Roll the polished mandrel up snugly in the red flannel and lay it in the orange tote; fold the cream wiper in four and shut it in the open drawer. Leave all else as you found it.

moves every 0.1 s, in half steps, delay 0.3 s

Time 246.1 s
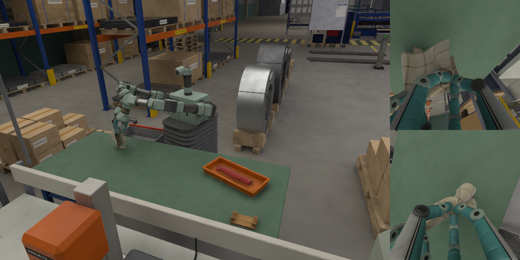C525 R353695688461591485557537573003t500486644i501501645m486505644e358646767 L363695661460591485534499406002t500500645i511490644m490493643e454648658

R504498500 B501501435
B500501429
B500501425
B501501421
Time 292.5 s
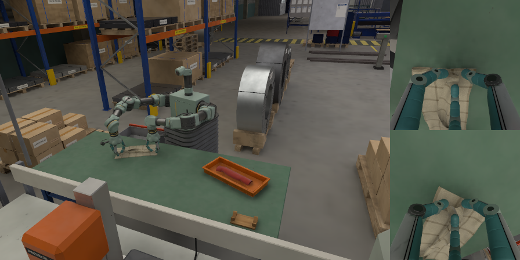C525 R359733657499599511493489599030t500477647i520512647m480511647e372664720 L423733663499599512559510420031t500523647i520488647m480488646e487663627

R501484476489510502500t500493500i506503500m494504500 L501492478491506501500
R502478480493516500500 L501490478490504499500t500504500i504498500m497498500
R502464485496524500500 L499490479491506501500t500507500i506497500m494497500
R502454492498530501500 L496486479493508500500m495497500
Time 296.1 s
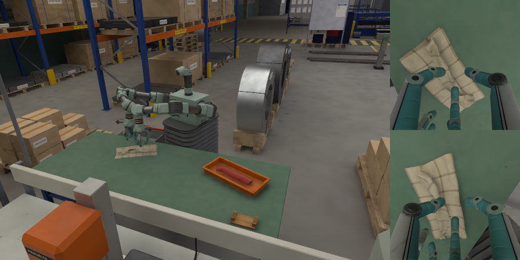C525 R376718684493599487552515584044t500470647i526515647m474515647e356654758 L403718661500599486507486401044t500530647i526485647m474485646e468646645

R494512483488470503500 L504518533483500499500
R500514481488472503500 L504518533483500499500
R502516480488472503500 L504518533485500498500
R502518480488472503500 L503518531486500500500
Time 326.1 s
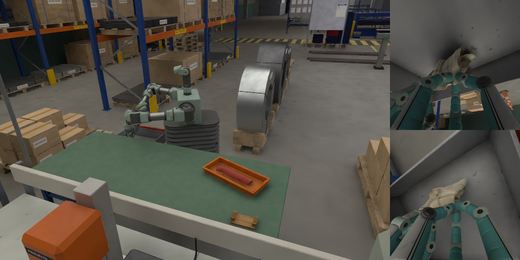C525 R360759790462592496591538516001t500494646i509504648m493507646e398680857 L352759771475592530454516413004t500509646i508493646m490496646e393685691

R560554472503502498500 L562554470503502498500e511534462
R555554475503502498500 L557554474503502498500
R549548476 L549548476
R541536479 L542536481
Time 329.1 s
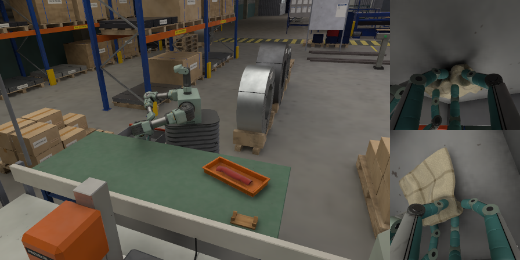C525 R382778781465594501592535516023t500479645i516509645m484510645e392694843 L373778761479592534453521414023t500520645i517490645m484490645e397698677

R502492499t500499501i502501501m498501501 L501492494t500501501i502499502m498499502
R502482499t500499501i502501502m498501502 L501480494i503498502m497498502
R500470500i502501501 L501466494t500502502i503498502m497498502
R499452503502500499500t500496501i506503502m495503502 L500446493497500499500
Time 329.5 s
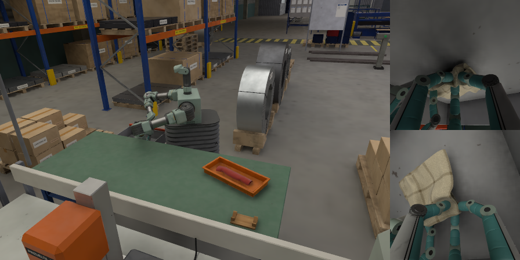C525 R382778781465594500592535516018t500481645i514508644m486508644e392694844 L373778761479592534453521414011t500515644i511493643m489494643e397697677

R496438509502500496500i505503501 L497432492491498496500t500502501i502499501m498499501e489440509
R488428522503504486500 L490426495481494493500i501499501e484422534
R479426537504506476500 L482426497472492489500i501499501e481412559
R475430542503506472500 L478434499469492489500t500505501i505497502m494497502
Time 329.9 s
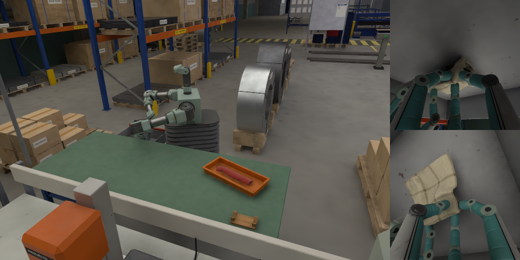C525 R381770781465594501593534516026t500478646i518510646m482510646e392689845 L373770760479592532453519414017t500518646i514492645m486492645e396691676

R475438539503506475500 L481444500470494490500i505497501m494497501
R481448531503504479500 L486454500476494492500m495497501
R486460523502504485500 L490464499481496493500i502499500
R494476513501502490500 L496476498488496496500
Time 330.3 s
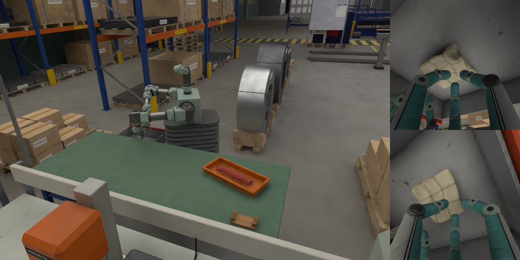C525 R377758789480598504597520514029t500477646i520511646m481511647e395678852 L369758759484598515458507409026t500522646i518489647m482490646e393676686

R499488506 L501488497494498499500
R501496502502500499500 L501496497
hold
hold
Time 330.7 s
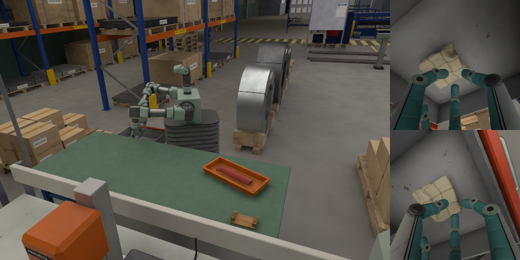C525 R376753792487599505599512512029t500477646i520511646m481511647e397675854 L368754759487599506460500408030t500523647i520488647m480489647e393671692

R499490517491500501500t500504500i497498500m504498500 L507478493502500503500
R497480537482500502500i496498500 L513456487503500505500
R494468565471500502500t500504500i496498500m504497500 L522428482504500507500
R492462581464500504500t500504500i496498500m504497500e602504617 L527416478504500510500
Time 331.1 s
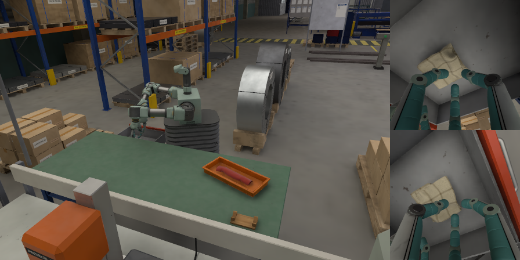C525 R375753792487599504598512512028t500478646i520511646m481511647e397675855 L368753758487599506461500408030t500523647i520488647m480489647e393671691

R489458592457500503500t500504500i496498500m504497500 L527410476504500510500
R486460598455498504500t500504500i496498500m505498500 L524416475504500510500
R480472603455498507500t500504500i496498500m505498500 L521432477504500507500
R474484609455498512500t500504500i496497500m505498500 L515446483503500505500
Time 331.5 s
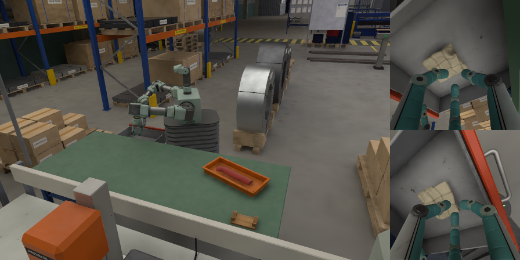C525 R373747805486598483598516509017t500483646i515509647m486508647e414675876 L371739755481598508460500408030t500523647i520488647m480489647e395660684

R470500609457500515500t500504500i496497500m505497500 L510466489
R467508608461500517500t500504500i496497500m505497500
R469512597467500516500t500504500i495498500m505497500
R474510578474500514500t500505500i495498500 L502498499
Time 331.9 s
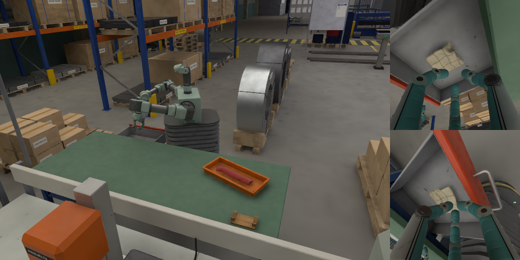C525 R369744824481588457597523505006t500488646i510506647m491505647e436680890 L374729752478597510461500408030t500523647i520488647m480489647e398654679

R485506547483500511500t500505500i495498499m503498499
Rt500501499i497499498m504498498
Rt500504498i493496496m507495496
R502496496
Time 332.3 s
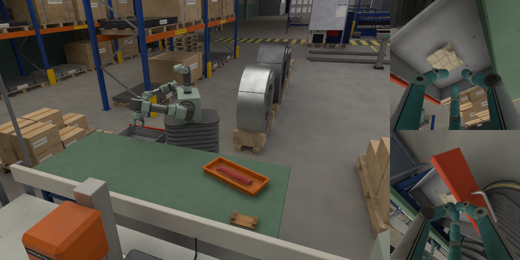C525 R363746839474577442595532500000t500492647i507504648m494504648e444683893 L374729752478597510461500408030t500523647i520488647m480489647e398653679

Rt500505498m507496496
hold
hold
R502496496
R504496495
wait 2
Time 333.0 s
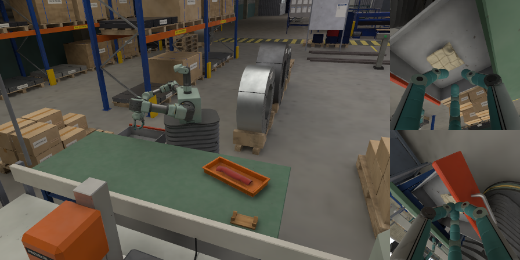C525 R363746839473576441595532499000t500492647i507503647m494503648e444683893 L374729752478597510461500408030t500523647i520488647m480489647e398653679

hold
R503520505t500504498i494497497m506496496
R501546513
R502570522
R501578523
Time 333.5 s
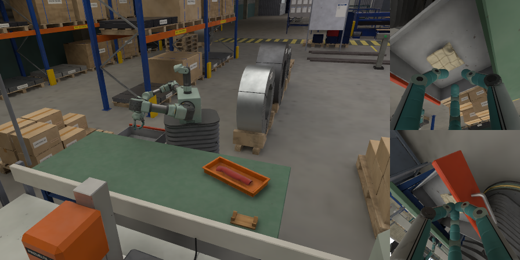C525 R363746839473576441595533500000t500492647i507503647m494503648e444683893 L374729752478597510461500408030t500523647i520488647m480489647e398653679

R499574513
R493564497
R487546475
R483528461
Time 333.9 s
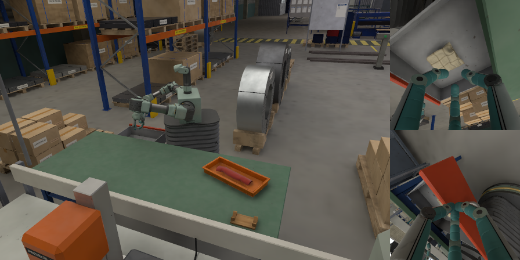C525 R363759843474576441595532500000t500492647i507503647m494503648e442687892 L374729752478597510461500408030t500523647i520488647m480489647e398653679

R483514454t500503498i495497497
R484504456
R482500457m506497497
R481496451
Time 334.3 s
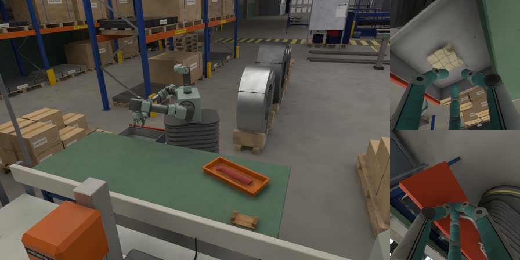C525 R360767839474576441595532500000t500492647i507503647m494503648e437691889 L374729752478597510461500408030t500523647i520488647m480489647e398653679

R470496427t500510494i483490488m516489488
R462496406t500519488i472483477m527483477
R454496390t500523484i468481471m531480470e426506454
R451496382
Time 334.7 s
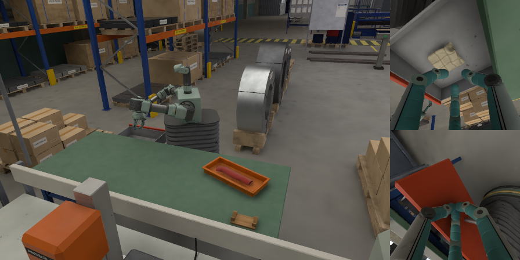C525 R357768833473577442595532499000t500494645i507504647m495505647e432692887 L374728753478597510460500408030t500523647i520488647m480489647e398653679

R452496379t500522485i467481471
R452496379m531479471
R452496379
R450496380
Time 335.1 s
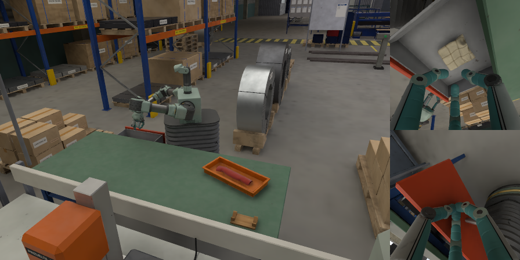C525 R349768816473577442595532499000t500496644i507504646m497505646e420693879 L374729752478597510461500408030t500523647i520488647m480489647e398654679

R450496380
R450496380
R450496380
R450496380
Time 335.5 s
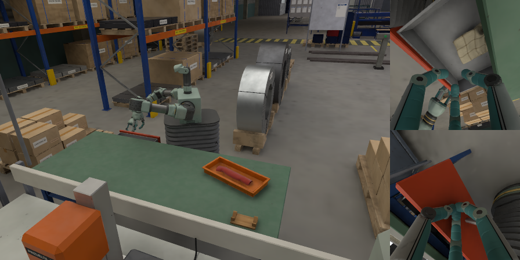C525 R341768797474577442595532499000t500496644i507504647m497505647e407694867 L374729752478597510461500408030t500523647i520488647m480489647e398653679

R450496380
R450496383
R454496390
R459496401
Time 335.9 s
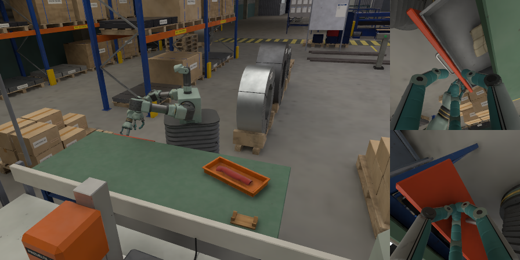C525 R332768778474577442595532500000t500497644i507504647m497506647e397695851 L374729752478597510461500408030t500523647i520488647m480489647e398653679

R467496417
R473496434
R480496449
R484496456
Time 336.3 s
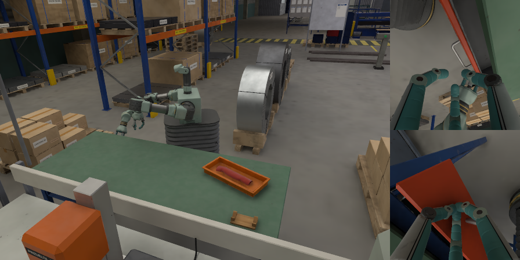C525 R325768760474577442595532500000t500497644i507504647m497506647e390697835 L374729752478597510461500408030t500523647i520488647m480489647e398653679

R485494457
R485494457
R484494460
R486494464
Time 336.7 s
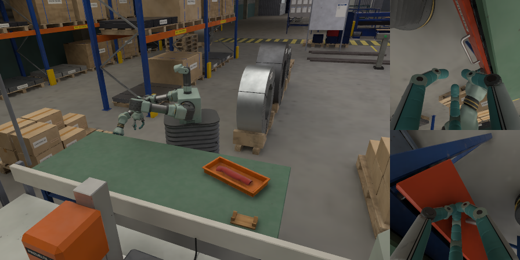C525 R321768753474577442595532500000t500497644i507504647m497506647e388699828 L374728752478597510461500408030t500523647i520488647m480489647e398653679

R491494470
R494494471t500519487
hold
hold
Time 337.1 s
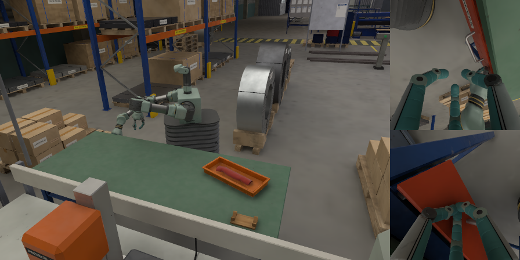C525 R319768749474577442595532500000t500499643i507504647m498508647e387699823 L374728753478597510460500408030t500523647i520488647m480489647e398653679

R494494468
R492494465t500517488
R494494464
hold
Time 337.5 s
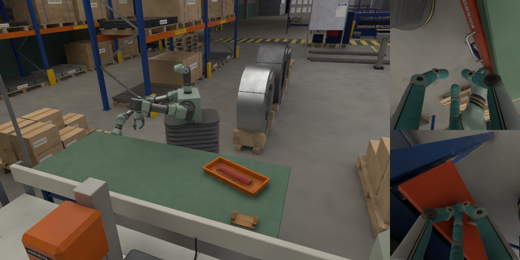C525 R319768749474577442595532500000t500500642i507505647m499509646e387699823 L374728753478597510460500408030t500523647i520488647m480489647e398653679

hold
R507492484t500515489i466480470m528475471
R516488507t500504496i477487481m518481482
R530482536t500483503i501501495m495495496
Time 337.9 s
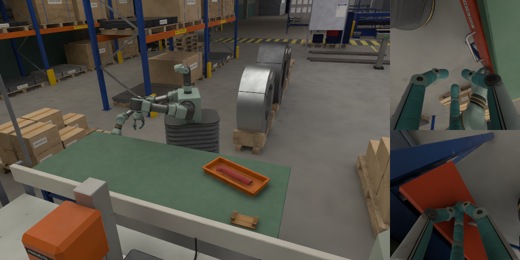C525 R318768749474578443595531499000t500502641i508505648m500511646e387699822 L374728753478597510460500408030t500523647i520488647m480489647e398654679

R543472568500500500500t500472504i518512499m476507500
R551456593507502496500t500476504i520515500m473509501
R553438595513500494500t500480503e516426582
R552424583520500490500
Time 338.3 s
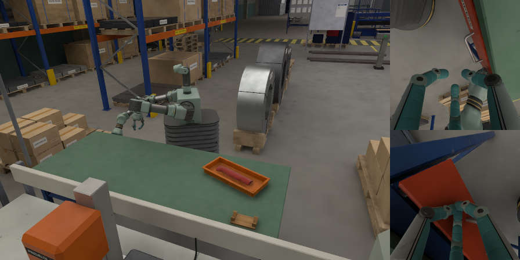C525 R322766753474577442595532500006t500487644i511504645m494507644e388696831 L374729751478597510461501408030t500523647i520488647m480489647e398653679

R551416574523500488500
R550410568528500487500t500498500
R549412566528500487500
R546418561526500488500
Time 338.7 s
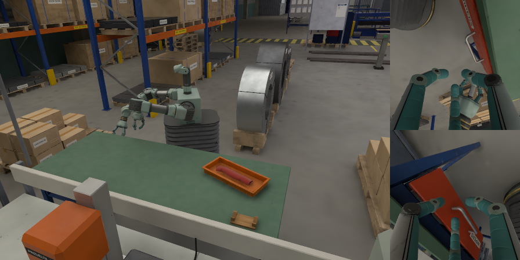C525 R331755770477583450596528502049t500468647i528516646m472517646e392681846 L374729752478597510461500408030t500523647i520488647m480489647e398653679

R541426554521500489500
R531440542518498491500
R525454532512498493500
R515472516508500495500
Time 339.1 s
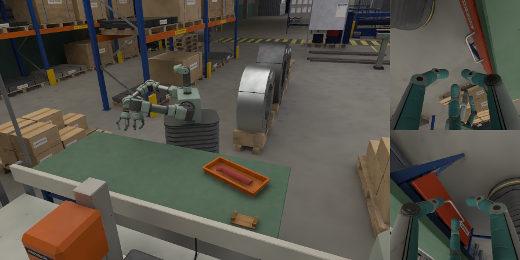C525 R339740782483591463598521506050t500467647i529517646m472517646e397666852 L374729752478597510461500408030t500523647i520488647m480489647e398653679

R509486506
R504496500502500499500
hold
hold
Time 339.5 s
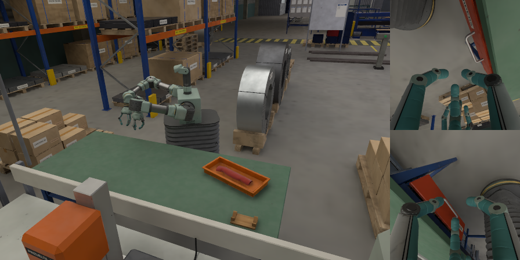C525 R342735787486594469598517507050t500467647i529517646m472517646e398660854 L374729752478597510461500408030t500523647i520488647m480489647e398653679

hold
hold
hold
hold
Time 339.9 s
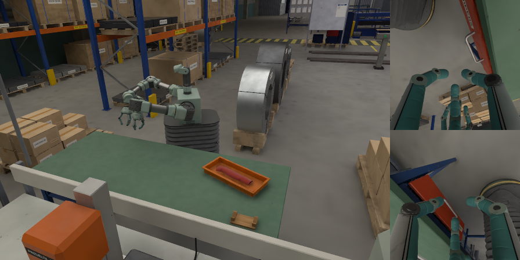C525 R342735787486594469598517507050t500467647i529517646m472517646e398660854 L374729752478597510461500408030t500523647i520488647m480489647e398653679

hold
hold
hold
hold
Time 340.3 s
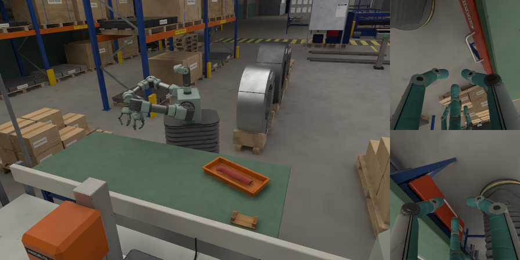C525 R342735787486594469598517507050t500467647i529517646m472517646e398660854 L374729752478597510461500408030t500523647i520488647m480489647e398653679

done
